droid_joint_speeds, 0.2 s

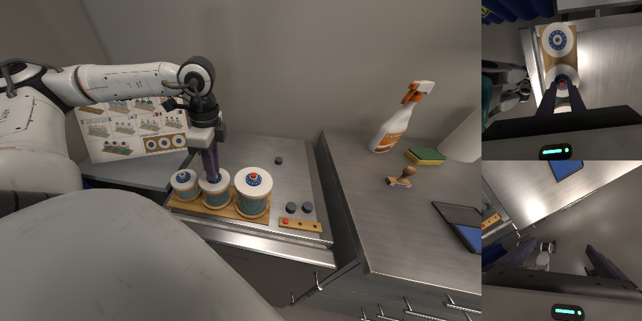R joints -22 132 34 107 -51 84 -138, 400 -300 245, 0 0 -100, -11 -99 0, 128. L joints 128 78 -117 128 -78 93 -10, 333 328 136, 0 0 -100, 85 52 0, 27. Torso joints 354. Base. Head 40 42. Camera 133 54 480, 57 48 -67, 64 -76 0

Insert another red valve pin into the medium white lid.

[0.01, -0.01, -0.01, 0.01, 0.00, 0.00, 0.00, 0.00, 0.03, -0.02, 0.04, 0.00, 0.05, 0.04, 0.02, 0.79, 0.000, 0.000, 0.000, 0.00, 0.00, 0.00]
